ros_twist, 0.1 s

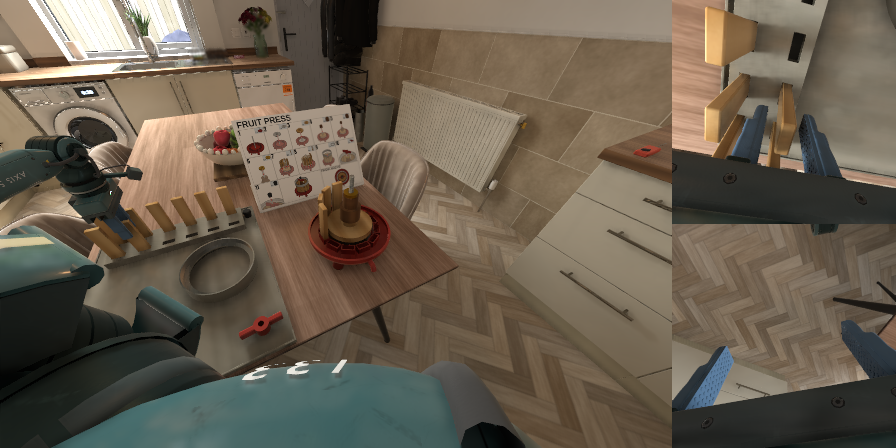R 327 -352 342, 0 0 -100, 0 100 0, 110. L 242 699 102, 0 0 -100, -62 -78 0, 33. Base. Head 26 43. Camera 104 36 507, 66 32 -68, 43 -90 0

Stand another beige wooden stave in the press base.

right_twist: {linear: {x: 0.000, y: 0.000, z: 0.000}, angular: {x: 0.00, y: 0.00, z: 0.00}}
right_gripper: {position: 0.110}
left_twist: {linear: {x: -0.001, y: 0.000, z: -0.003}, angular: {x: 0.00, y: 0.00, z: 0.00}}
left_gripper: {position: 0.000}
cmd_vel: {linear: {x: 0.000, y: 0.000}, angular: {z: 0.00}}
head: {pan: 0.00, tilt: 0.00}
